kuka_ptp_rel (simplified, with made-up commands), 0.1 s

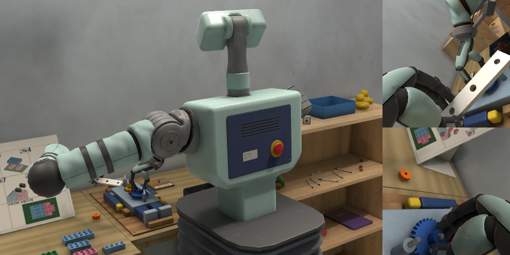R joints 55 14 -63 95 48 -84 73, 437 106 80, 4 4 -100, 82 58 5, 16, tips 13 25 104, 19 55 105, 6 53 106. L joints 13 77 -22 110 139 -45 -53, 417 272 162, 19 -37 -91, -41 81 -42, 17, tips 13 -25 104, 19 -55 105, 5 -54 105. Torso joints 302. Base. Camera -1023 862 754, 80 -54 -27, -56 -83 -2

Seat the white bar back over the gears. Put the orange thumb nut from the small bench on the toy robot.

R: PTP_REL {A1 0.73, A2 0.58, A3 0.07, A4 1.26, A5 0.86, A6 -0.96, A7 0.98}
R: GRIP(26.7)
R: SET_thumb({thumb_x 0.0, thumb_y -5.8, thumb_z 0.0})
R: SET_index({index_x -0.3, index_y 5.9, index_z 0.0})
R: SET_middle({middle_x 0.0, middle_y 6.9, middle_z 0.0})
L: PTP_REL {A1 0.20, A2 -0.12, A3 -0.22, A4 0.01, A5 -0.25, A6 0.12, A7 0.14}
L: GRIP(2.1)
L: SET_thumb({thumb_x -1.2, thumb_y -0.1, thumb_z 0.2})
